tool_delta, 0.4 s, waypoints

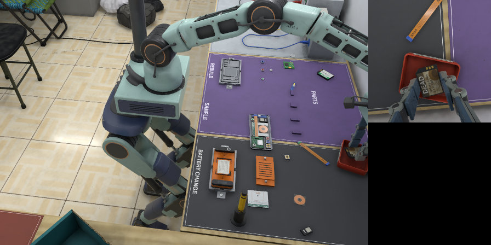R 517 803 677, -1 100 0, -3 0 100, 39. Base. Camera 856, 0 72 70, 100 0 0

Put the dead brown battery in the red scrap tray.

R499500524500499500494 B500500500
